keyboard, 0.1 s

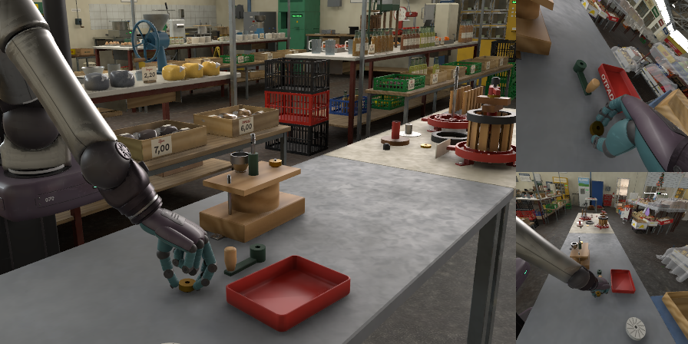R -125 425 808, 0 100 -1, 100 0 -1, 25, tips 16 27 124, 24 68 126, 7 66 125, -10 43 56, -22 42 51. Base. Camera 446, 0 28 96, 100 1 0

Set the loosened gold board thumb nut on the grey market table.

> d2 r19 w4 e2 z16 thumb 0 -6 0 index 0 5 0 middle 0 6 0 ring 0 -2 4 little -1 -1 3
